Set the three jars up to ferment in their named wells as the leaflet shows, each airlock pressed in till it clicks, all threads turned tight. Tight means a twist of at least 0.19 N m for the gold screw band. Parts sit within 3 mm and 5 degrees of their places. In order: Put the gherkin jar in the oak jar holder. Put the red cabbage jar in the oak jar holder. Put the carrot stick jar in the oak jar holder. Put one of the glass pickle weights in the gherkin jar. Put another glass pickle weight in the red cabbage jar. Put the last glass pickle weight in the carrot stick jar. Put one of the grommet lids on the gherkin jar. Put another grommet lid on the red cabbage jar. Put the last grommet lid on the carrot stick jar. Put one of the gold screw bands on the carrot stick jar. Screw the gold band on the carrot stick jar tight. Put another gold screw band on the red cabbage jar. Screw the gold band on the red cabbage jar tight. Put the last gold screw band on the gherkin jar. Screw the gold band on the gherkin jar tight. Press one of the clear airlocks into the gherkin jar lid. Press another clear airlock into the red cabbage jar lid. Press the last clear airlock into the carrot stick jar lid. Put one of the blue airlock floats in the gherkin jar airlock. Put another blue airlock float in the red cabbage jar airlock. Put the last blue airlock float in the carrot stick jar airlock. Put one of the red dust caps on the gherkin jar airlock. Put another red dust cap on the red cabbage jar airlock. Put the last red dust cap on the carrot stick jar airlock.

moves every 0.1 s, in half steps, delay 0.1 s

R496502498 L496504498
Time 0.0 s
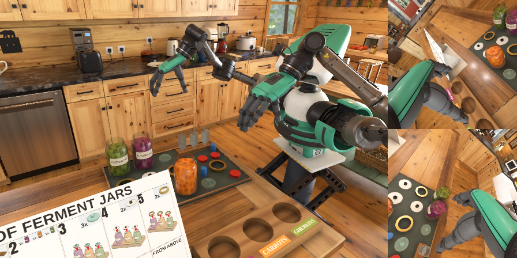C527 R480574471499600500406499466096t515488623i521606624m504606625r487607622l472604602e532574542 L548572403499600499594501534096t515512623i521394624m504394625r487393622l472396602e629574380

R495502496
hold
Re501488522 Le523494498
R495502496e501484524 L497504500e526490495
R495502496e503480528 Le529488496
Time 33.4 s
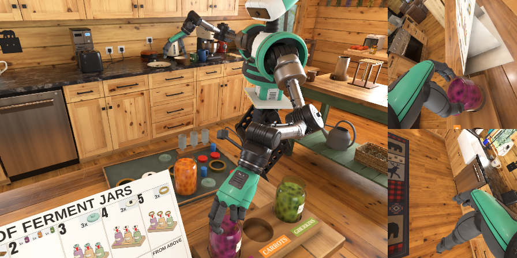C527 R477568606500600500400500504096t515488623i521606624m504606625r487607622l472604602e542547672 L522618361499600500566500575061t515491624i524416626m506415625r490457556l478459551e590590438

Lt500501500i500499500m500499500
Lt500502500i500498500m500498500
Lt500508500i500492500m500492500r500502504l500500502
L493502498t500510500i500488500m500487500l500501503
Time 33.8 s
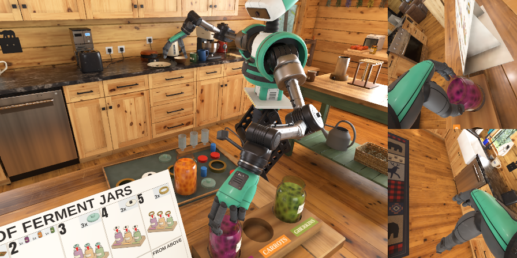C527 R476568606500600500400500504096t515488623i521606624m504606625r487607622l472604602e542547672 L522619361500600500566500575066t514494624i524413626m506413625r490457556l478459551e591591438

L492486496i500492500m500492500r500502507l501502506
L490468500500502500500t501503500i499498500m500499500
L484458522500512500500t501500500i499502500l500500503
L474460549500522500500t500499500r500500502l500500502
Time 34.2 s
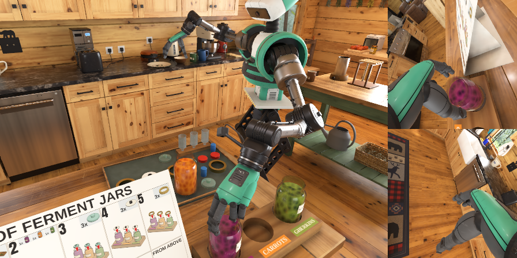C527 R476568606500600500400500504096t515488623i521606624m504606625r487607622l472604602e542547672 L522615361500600500566500575084t515503624i524404626m506403626r490459563l479461557e590589438

L466470575502532499500t500499500r500500502l500500502e529514513
L457478591502536499500e529518516
L455484598502538499500r500500501e526522518
L453490599503540500500r500500501e521524519
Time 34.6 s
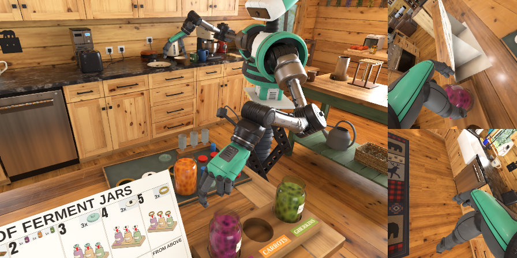C527 R477568606500600500400500504096t515488623i521606624m504606625r487607622l472604602e542547672 L515607378500600499581500558081t515501624i523406626m506405626r490459565l478461559e593591439

L453496602503540500500e519522519
L453498602503540500500
L453500602503538500500
L453502602503538500500
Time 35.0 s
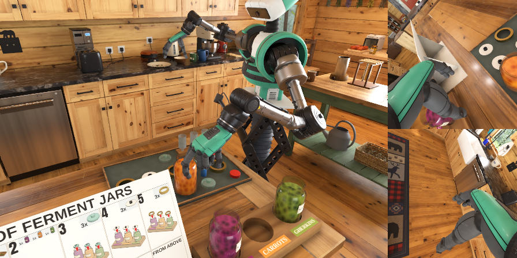C527 R476568606500600500400500504096t515488623i521606624m504606625r487607622l472604602e542547672 L507605399500600499594500534081t515501624i523406626m506405626r490459566l478460559e594593441

L453506602503538500500
L453510599503538500500
L456516589503536500500
L464522573503530500500
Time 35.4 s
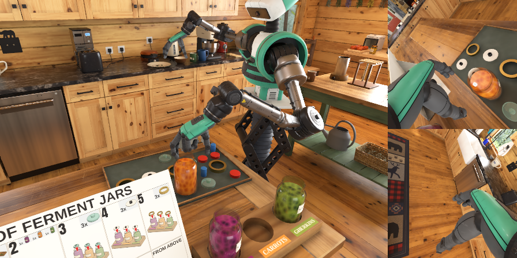C527 R477568606500600500400500504096t515488623i521606624m504606625r487607622l472604602e542547672 L500605418500600499599500511081t515501624i523406626m506405626r490459566l478460559e592594441

L476530545503520500500
L484534519501510502500
L491526502
hold
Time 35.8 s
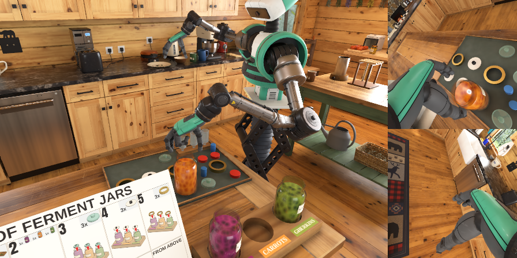C527 R476568606500600500400500504096t515488623i521606624m504606625r487607622l472604602e542547672 L495610429500600500600500496081t515501624i523406626m506405626r490459566l478460559e591595442

hold
hold
L494514499t500497500m500502500
L494526499t500495500i500503500m500505500
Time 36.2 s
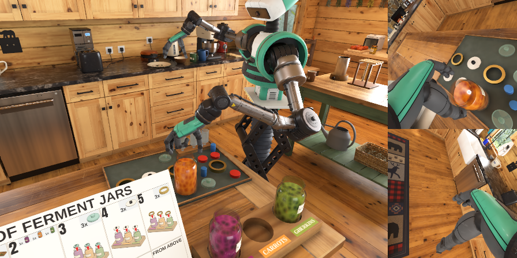C527 R476568606500600500400500504096t515488623i521606624m504606625r487607622l472604602e542547672 L495611428500600500600500496081t515501624i523406626m506405626r490459566l478460559e591596442

L494538499
L494540499t500496500m500505500
L493532498t500495500i500502500m500505500
L494520499i500503500m500505500
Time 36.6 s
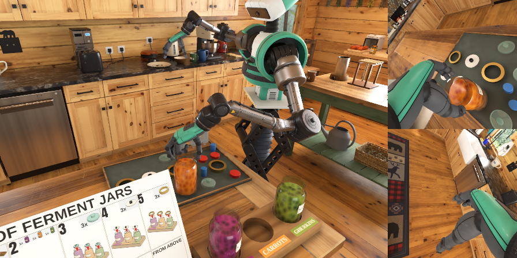C527 R477568606500600500400500504096t515488623i521606624m504606625r487607622l472604602e542547672 L495618428500600500600500496069t515495624i523409626m506412626r490459566l478460559e592598444

Lt500496500m500505500
L496506498t500496500i500502500m500505500
Lt500501500i500503500m500500499
Lt500501500
Li500503500
Li500503499
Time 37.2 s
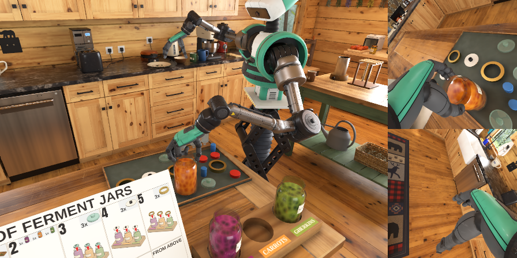C527 R476568606500600500400500504096t515488623i521606624m504606625r487607622l472604602e542547672 L495619428500600500600500496063t515492624i523415626m506415625r490459566l478460559e592598444

Li500503500
Lt500494500i500501500m500503500
Lt501479498i500508500m500510499r500500498l501500498
Lt502465493i499516498m499516497r500500497
Lt503462491i499519497m499518496l501500497
L493502498t503460490i498521497m500521495r500500497
L493488498i498522497r500500497l500500498
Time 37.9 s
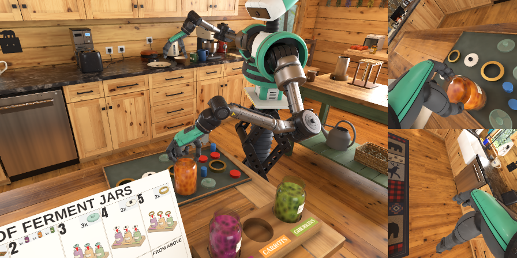C527 R477568606500600500400500504096t515488623i521606624m504606625r487607622l472604602e542547672 L495619428500600500600500496058t515489624i524416625m506416625r490460563l479460556e592598444

L496474495502498499500m500521495l500500498
L508462484501492502500r500500497l500500498
L525460469501486502500
L545456452500482500500r499499497l500499498
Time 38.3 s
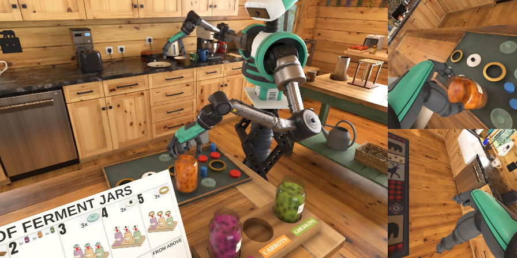C527 R476568606500600500400500504096t515488623i521606624m504606625r487607622l472604602e542547672 L497614426500600500600500499058t515489625i524416625m506416625r491460560l479460554e592597444

L557460443500478500500
L566466434500474500500
L570472426500472497500r500499499l500499499
L572474422500472497500
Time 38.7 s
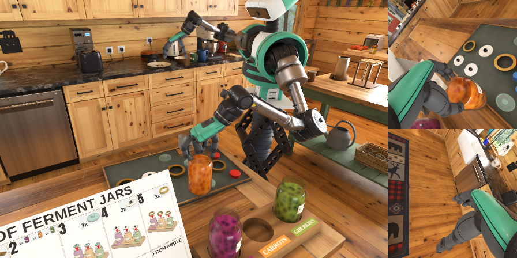C527 R476568606500600500400500504096t515488623i521606624m504606625r487607622l472604602e542547672 L510607415499600500599501516058t515489625i524417625m506416625r490459557l478459552e598598445

L575476423499472498500e545506517
L576480422499472498500r500499499l500500499e543504518
L576480422499472498500e536504516
L576482422500472500500e531502515
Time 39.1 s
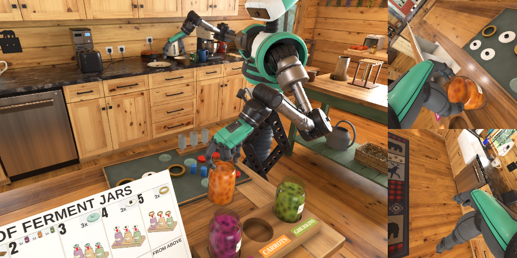C527 R476568606500600500400500504096t515488623i521606624m504606625r487607622l472604602e542547672 L528602397500600500593500538058t515489625i524417625m506417625r490458556l478459551e605597447

L576490424500472500500
L568494430499476498500
L559498439499478498500
L547506448499482498500
